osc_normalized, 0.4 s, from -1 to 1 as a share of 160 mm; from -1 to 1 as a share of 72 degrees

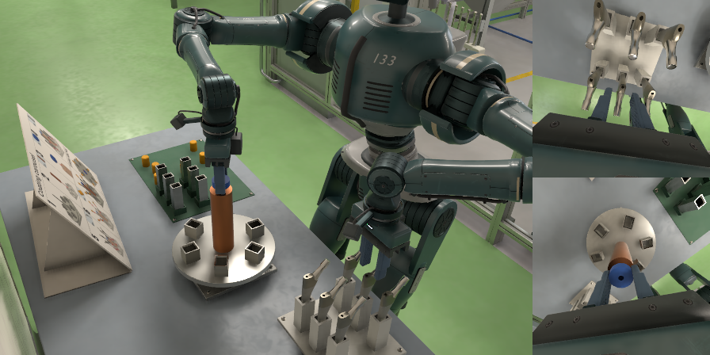R 453 -51 229, 0 0 -100, -62 -78 0, 36. L 327 275 168, 1 0 -100, -11 -99 0, 33. Base. Camera 945 751 895, -50 -65 -57, -80 60 1

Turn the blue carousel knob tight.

[-0.001, -0.001, -0.001, 0.000, 0.001, -0.661, 1.00, 0.000, 0.000, 0.000, 0.000, 0.000, 0.000, 0.40, 0.000, 0.000, 0.000]
